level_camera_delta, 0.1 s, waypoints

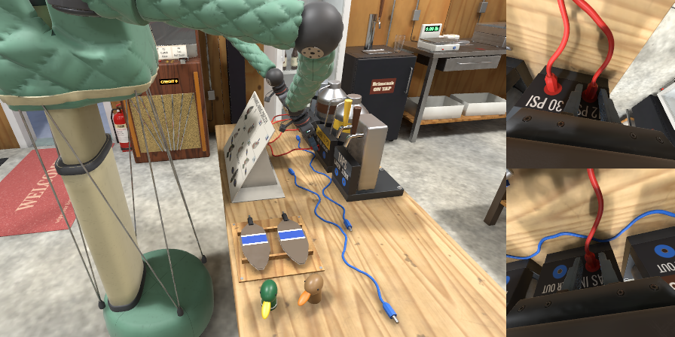R 241 595 1170, 44 90 7, -15 0 99, 30. L 186 595 1567, 43 90 6, -15 0 99, 30. Base. Camera 664, -1 51 86, 100 2 0

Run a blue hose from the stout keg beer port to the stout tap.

R493488494500500500500 L496491499501500500500 B501500499
